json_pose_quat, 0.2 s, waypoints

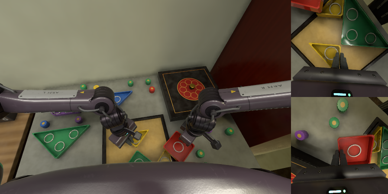R 297 -194 878, 0 1 -100, -71 71 1, 3. L 287 63 875, -16 -21 -97, -80 61 0, 3. Base. Camera 126 -3 1498, 55 -1 -84, -3 -100 0
{"right": {"position": [0.297, -0.194, 0.878], "rotation": [0.000, 0.384, -0.923, -0.004], "gripper": 0.003}, "left": {"position": [0.287, 0.063, 0.875], "rotation": [0.116, 0.440, -0.888, 0.059], "gripper": 0.003}, "base": [0.000, 0.000, 0.000]}

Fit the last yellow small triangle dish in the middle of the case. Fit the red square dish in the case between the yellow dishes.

{"right": {"position": [0.296, -0.194, 0.879], "rotation": [0.001, 0.384, -0.923, -0.005], "gripper": 0.000}, "left": {"position": [0.287, 0.063, 0.876], "gripper": 0.000}}
